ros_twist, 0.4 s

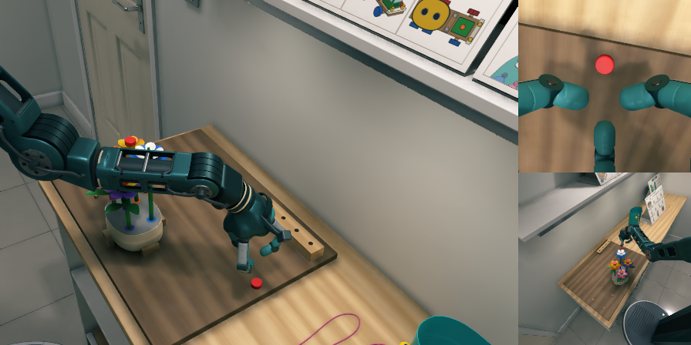R 542 -319 901, 11 -7 -99, -93 33 -13, 29, tips 0 -23 136, 19 11 136, -20 11 136. Base. Camera 119 -850 1634, 49 62 -61, 82 -58 7

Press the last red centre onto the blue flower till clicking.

twist: {linear: {x: 0.000, y: 0.000, z: -0.050}, angular: {x: 0.00, y: 0.00, z: 0.00}}
gripper: {position: 0.028}
thumb: {thumb_x: 0.000, thumb_y: 0.000, thumb_z: 0.000}
index: {index_x: 0.000, index_y: 0.000, index_z: 0.000}
middle: {middle_x: 0.000, middle_y: 0.000, middle_z: 0.000}
cmd_vel: {linear: {x: 0.000, y: 0.000}, angular: {z: 0.000}}
